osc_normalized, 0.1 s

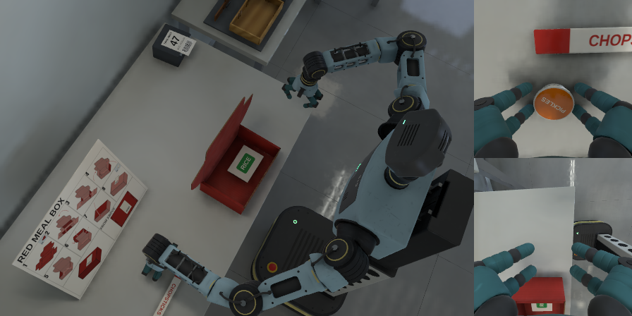R 381 -314 131, 0 0 -100, -100 3 0, 47, tips 19 -32 116, 19 32 116, -19 32 116, -19 -32 116. L 521 411 8, 0 0 -100, 0 100 0, 57, tips 19 37 123, 19 -36 123, -19 -36 123, -19 36 123. Base. Camera 327 604 1594, 9 -38 -92, -87 -47 11

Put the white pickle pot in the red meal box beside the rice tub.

[0.000, 0.000, 0.000, 0.000, 0.000, 0.000, 0.14, 0.000, 0.000, 0.000, 0.000, 0.000, 0.000, 0.000, 0.000, 0.000, 0.000, 0.000, 0.000, 0.000, -0.001, -0.003, 0.000, 0.000, 0.000, 0.11, 0.000, 0.000, 0.000, 0.000, 0.000, 0.000, 0.000, 0.000, 0.000, 0.000, 0.000, 0.000, 0.000, 0.000, 0.000]
